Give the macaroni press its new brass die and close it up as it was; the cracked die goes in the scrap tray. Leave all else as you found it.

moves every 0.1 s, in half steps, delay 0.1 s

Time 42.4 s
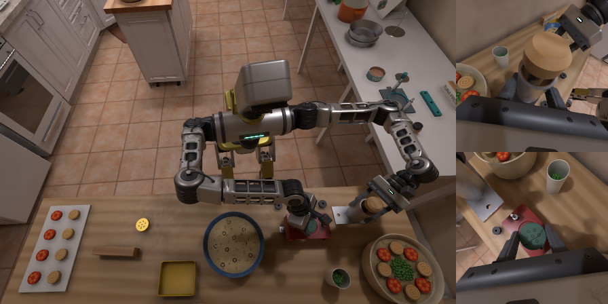C560 R559694283543587475451499413053e463646302 L596682289430558457448500585051e644669382

R387498468500508500500
R387500468500508500500
R389500468500508500500e406508523
R389500468502508500500
R389498468500508502500
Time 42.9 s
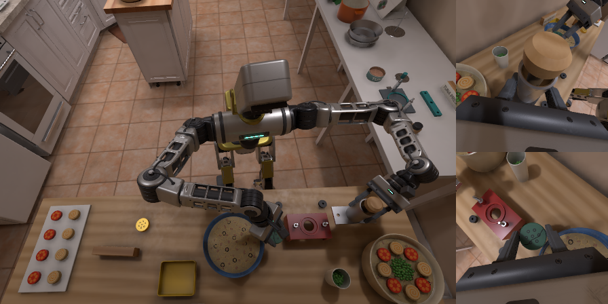C560 R529694273542586472445500417053e436648305 L596682289430558457448500585051e644669382

R388500468500508502500
R388498467500508500500
R388498467500508500500
R388498467500508500500
R389498468500508500500e445518545
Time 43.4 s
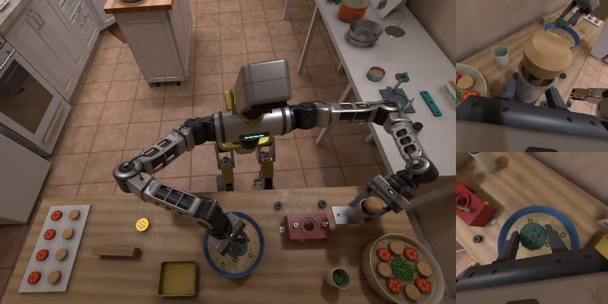C560 R499694264540586469438500421053e413655315 L595682289430558457448500585051e644669382

R389498468500508500500e453514544
R390498466500508500500
R388498467500508500500
R388498467500508502500
R389498468500508502500
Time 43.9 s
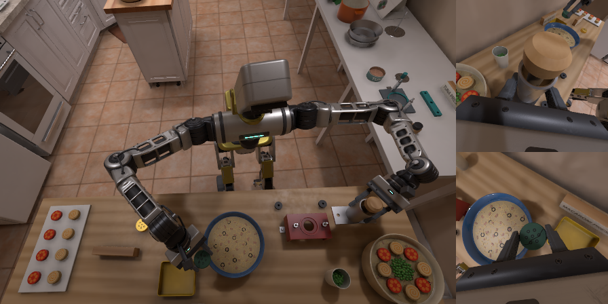C560 R468694255538586466433500426053e401661327 L596682289430558457448500585051e644669382

R394502466498508500500
R412524467498506500500
R436546470500504500500
R471554480500504500500
R496550487
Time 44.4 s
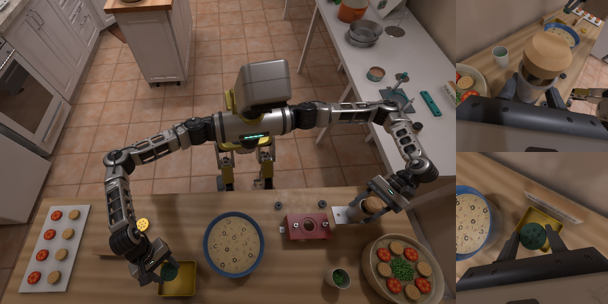C560 R443699246536586464429500430053e396666331 L595682289430558457448500585051e644669382

R505530495e503500494
hold
hold
hold
hold
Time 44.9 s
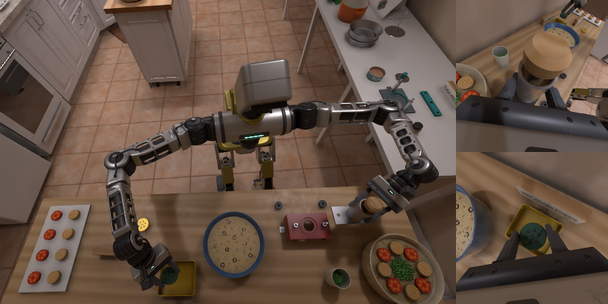C560 R442706244535586464428500431053e397667331 L595682289430558457448500585051e644669382

hold
R500496502
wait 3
R509520493
R518544486500500502500
R516556490
R509552495
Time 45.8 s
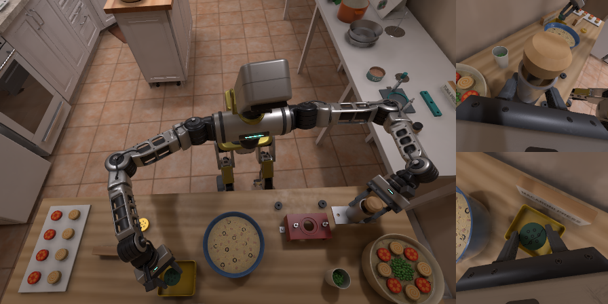C560 R444711243535587464428500431053e398668329 L595682289430558457448500585051e644669382

R504544499
R500536500
R498526502
R498516502
R500508502
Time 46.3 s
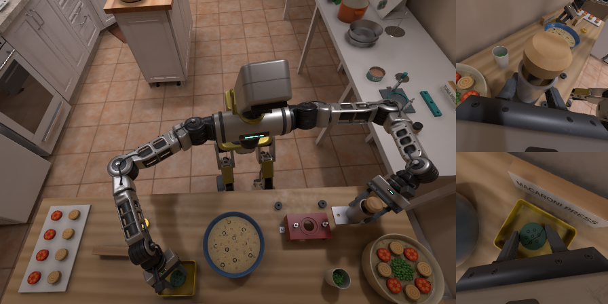C560 R445723242534587464428499431053e398671328 L595682289430558457448500585051e644669382

R500502502502500500511
hold
R500502500500500500500
hold
hold
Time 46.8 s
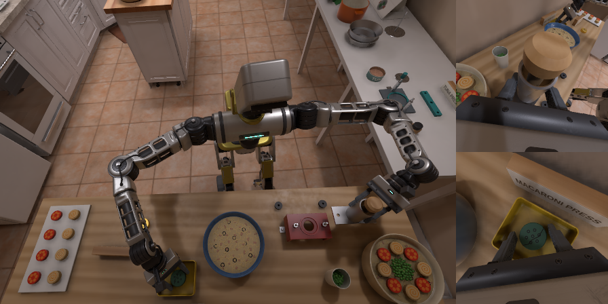C560 R445724242534587464428500431064e398671328 L596682289430558457448500585051e644669382

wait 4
R498500500
hold
hold
hold
R500474502
R500448502
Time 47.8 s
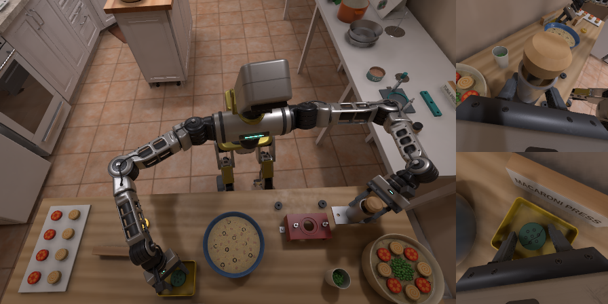C560 R445724242534587464428500431064e398671328 L595682289430558457448500585051e644669382

R500428500
R500420500
R500416502e504472501
R495418505e504470503
R476430523
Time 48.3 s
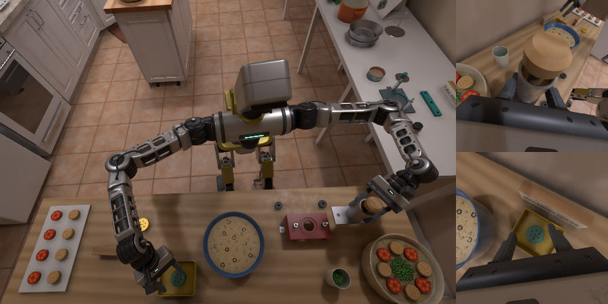C560 R445703242534587464428500431064e399666328 L595682289430558457448500585051e644669382

R457448546500498500510
R438472568500496500500
R428490578500494500500
R423500584500494498500
R423500586500494498500
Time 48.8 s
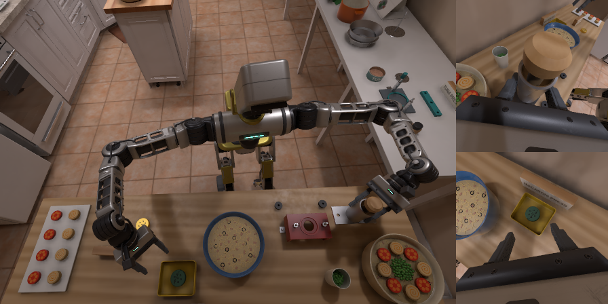C560 R430693258535587465430499429074e391667341 L595682289430558457448500585051e643669382

R423500586502494500500
R423502586502494500500
R423504584500494500500
R428508578500494500500
R447530559
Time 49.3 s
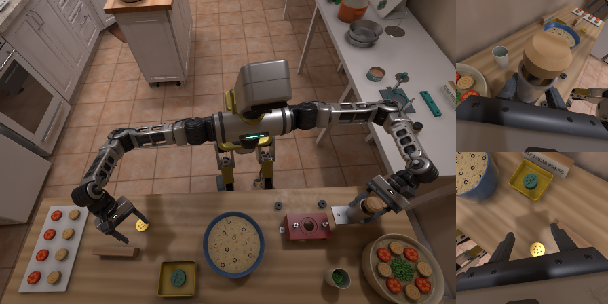C560 R409694281538586466434500425074e385677363 L595682289430558457448500585051e644669382

R466554538502498500500e502530545
R483568518e502522529
R495570505e502516525
R500566502
R500552500
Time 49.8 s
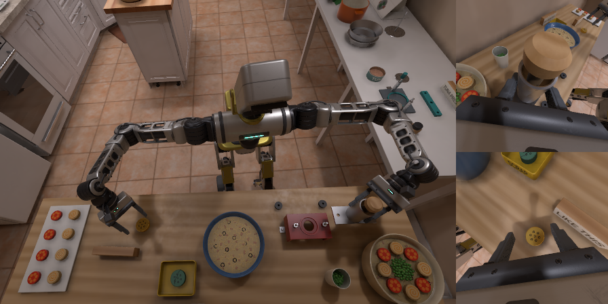C560 R403710288538587468435500424074e385683374 L596682289430558457448500585051e644669382

R498530500
hold
hold
hold
R499522506
R499544508
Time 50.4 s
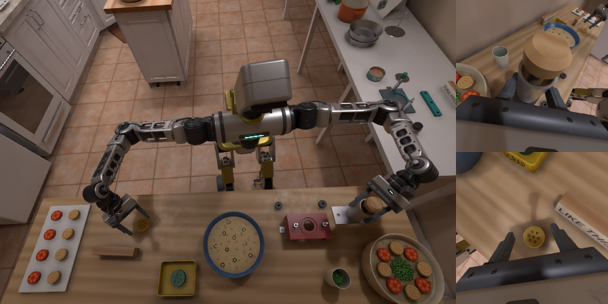C560 R403715288538587468435500424074e385684376 L595682289430558457448500585051e644669382

R497548508500498500500
R497538504
R500522502
hold
hold
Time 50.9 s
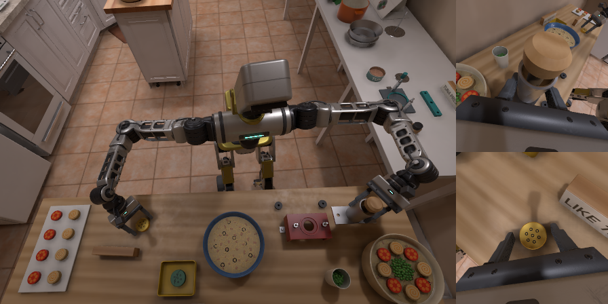C560 R403725289538587468436500423074e386684379 L595682289430558457448500585051e644669382

R498498500500500500470
hold
hold
hold
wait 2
R500472500
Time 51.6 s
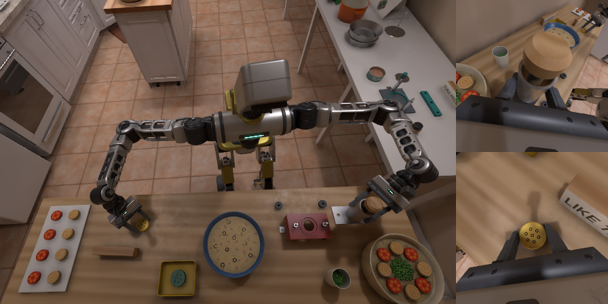C560 R403725289538587468436500423053e386684379 L595682289430558457448500585051e644669382

R500442500e499504490
R502418500
R502404500
R510400499
R524408499
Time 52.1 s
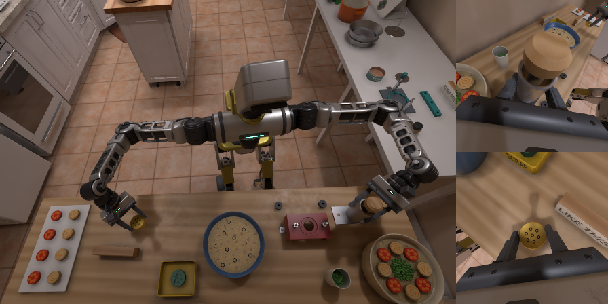C560 R403709289538587468436500423053e385684375 L595682289430558457448500585051e644669382

R561434499498498500500
R595460498498496500500
R614482496500496500500
R620494497500496498500
R622498497500496498500
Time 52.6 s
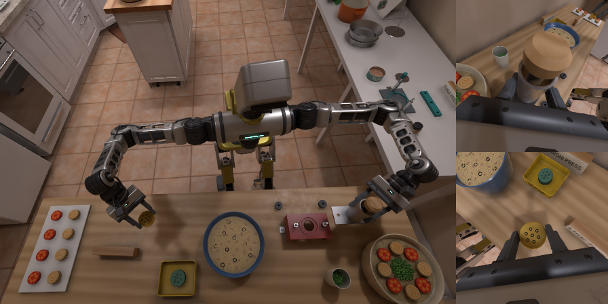C560 R422694289538587468437499422053e385679368 L595682289430558457448500585051e644669382

R622498497500496498500
R620498495500494500500
R620498495
R622498495498496498500e523460425
R622498497498496498500e530452421
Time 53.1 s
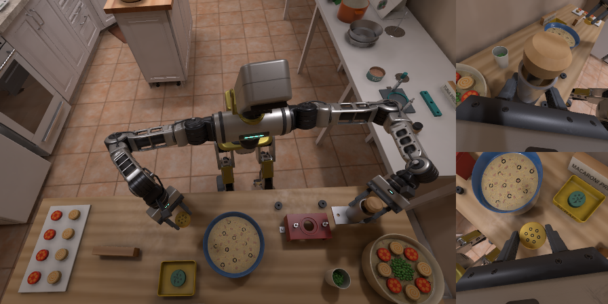C560 R455694288539587471440500420053e387672353 L595682289430558457448500585051e644669382

R620496497498496500500e541448415
R620498495500496500500e554450409
R622498493500496498500e566452409
R622498495498496498500e577454412
R622496495498494498500e589456418
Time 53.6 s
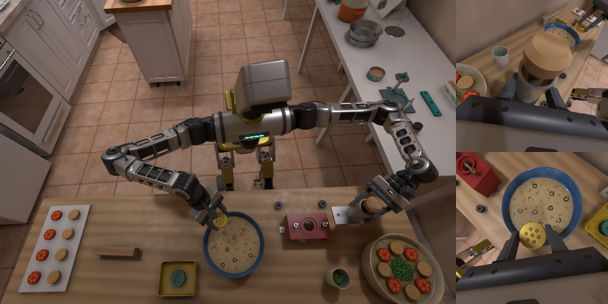C560 R488694287541587472443500417053e400658329 L595682289430558457448500585051e644669382

R622496495e596460425
R620498493500496500500e603466434
R620496493498496500500e609470443
R622496493498496498500e612476454
R622496493498496498500e615482462
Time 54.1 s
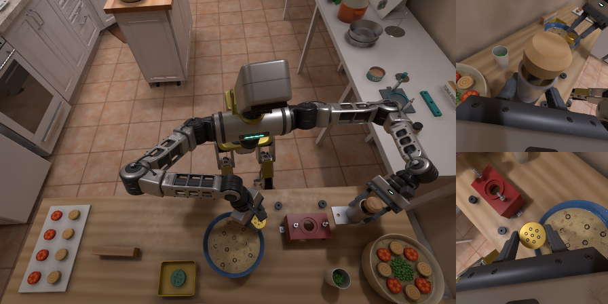C560 R522694286542587474447500415053e427648309 L595682289430558457448500585051e644669382

R620498493498496500500e613488472
R620496493498496500500e616494480
R618496495498496498500e615500490
R610498494498496498500e606506497
R578512493e577512499
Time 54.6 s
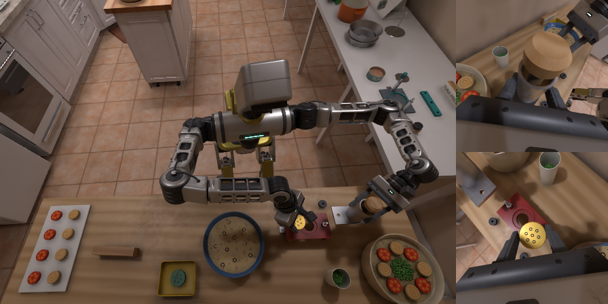C560 R555694285543587476451500413053e459646302 L596682289430558457448500585051e644669382

R543528494e543516498
R515538494e515516496
R503538496
R498522498
hold
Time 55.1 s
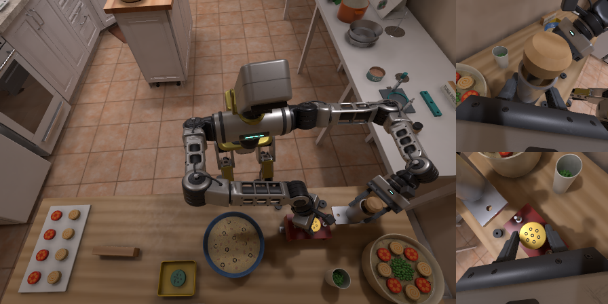C560 R566702285544586476452500412053e470650301 L595682289430558457448500585051e644669382

R498498500
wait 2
R497504504500498500500
R497510506
R497514504
R500514502
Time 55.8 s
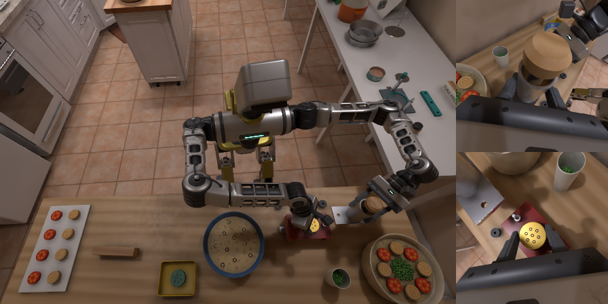C560 R566704285544587476452500412053e470651301 L596682289430558457448500585051e644669382

R500512500500500500500
R500510500
R498506500
R498500502
hold
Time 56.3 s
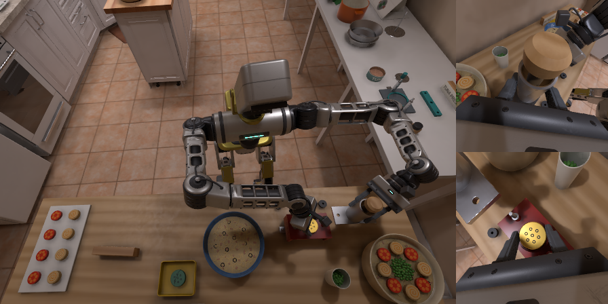C560 R566708285544587476452500412053e470652301 L596682289430558457448500585051e644669382

hold
R500500500500500500513
hold
hold
hold
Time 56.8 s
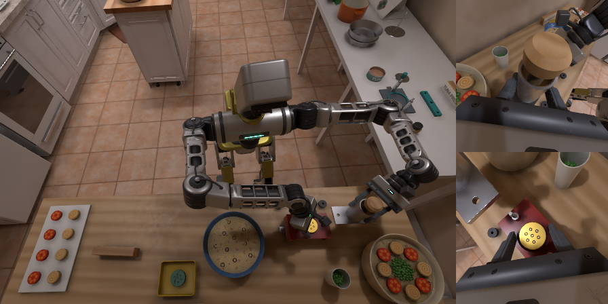C560 R566708285544587476452500412066e470652301 L595682289430558457448500585051e644669382

R500498502
R500478502
R498454502
R486448510
R472456524
R449476545
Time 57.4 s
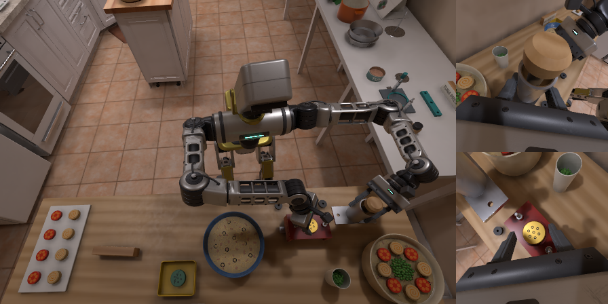C560 R564699287544587476452500412066e468649302 L596682289430558457448500585051e644669382

R426496564498500498500 L496496501
R416504575 L474498496
R414508576500500498500e423480515 L451498493e498486486
R421522571500500498500e433488515 L431500490e497480479
R432540563500500498484e448502509 L419498488
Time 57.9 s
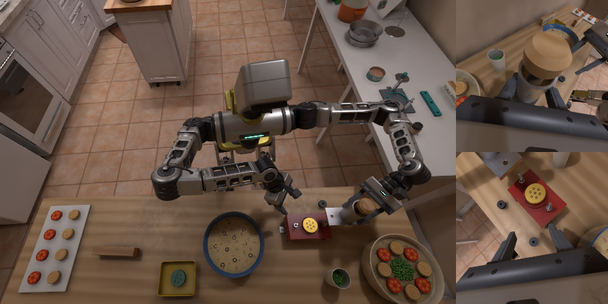C560 R544698304546585475452500412066e450643304 L588683288430558457448500585051e643668381

R455562542e476516499 L415500488
R481574519 L415500486
R497572506 L423504487498500500500
R502556500 L435508491
R502532500 L460514496500500500500
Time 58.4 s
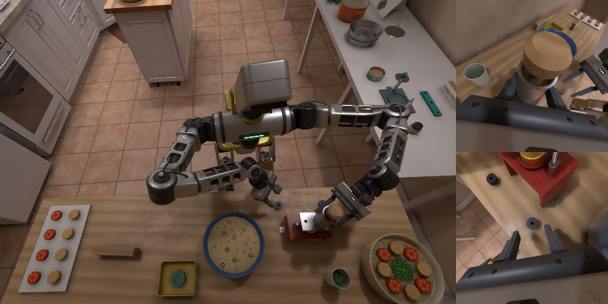C560 R536715312546585475452500412050e445648303 L566684284431558457448501585051e641662371

L484520498
L498512500
hold
hold
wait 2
L500502500
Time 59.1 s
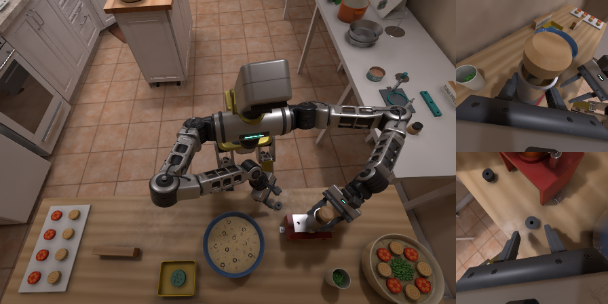C560 R536718312546585475452500412050e446650302 L562687284431558457448500585051e640662367

L500508498
L500512500
L500510500
L500512502
L500516502
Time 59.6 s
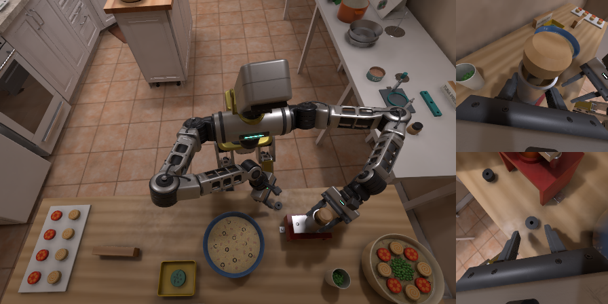C560 R536718312546585475452500412050e446650302 L562690284431558457448501585051e640662367

L500518500
L502516500
hold
L500500502
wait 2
L500502500500500500523
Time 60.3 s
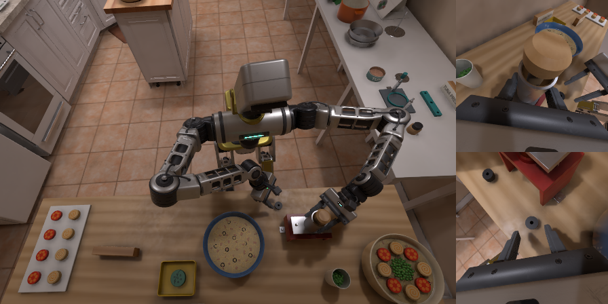C560 R536718312546585475452500412050e446650302 L562694284431558457448501585051e641664367

hold
hold
hold
L511500508
L531500521
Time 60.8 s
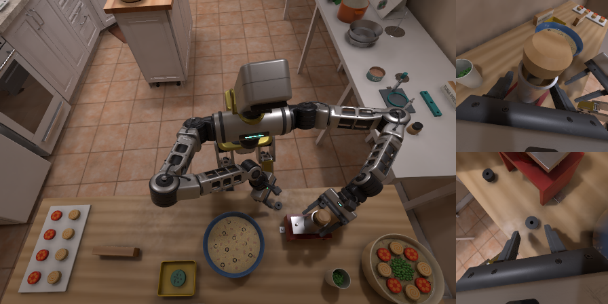C560 R536718312546585475452500412050e446650302 L562695284431558457448501585074e641664367

L550500532
L561502539500500498500
L564512550505500491500
L566524562513500480500
L568536575518502470500
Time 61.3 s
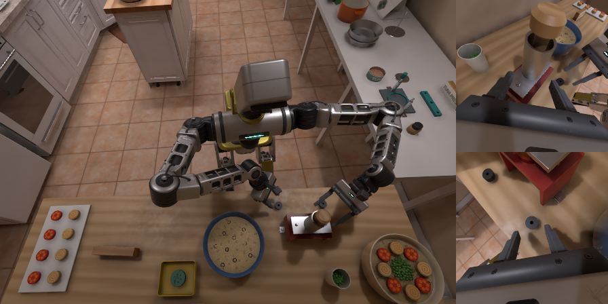C560 R536718312546585475452500412050e446650302 L575696293432560458447501585074e644670381

L571544583523502465500
L562554576523500467500
L543564555518500472500
L520568529511500483476
L501562508505500493500
